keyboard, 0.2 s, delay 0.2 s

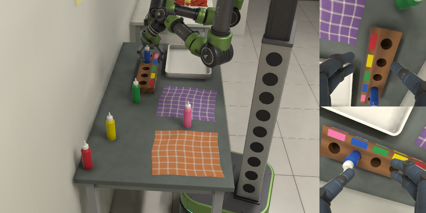R -35 844 1800, 0 100 0, 37 0 -93, 60, tips 0 -39 145, 12 38 146, -12 38 146. L -41 850 1623, 1 100 8, -100 1 0, 60, tips 0 39 145, 12 -38 147, -12 -38 147. Base. Camera 1022, 0 57 82, 100 0 0

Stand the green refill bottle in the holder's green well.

R> a15 f2 s46 q5 L> d6 r3 s47 k1 q7
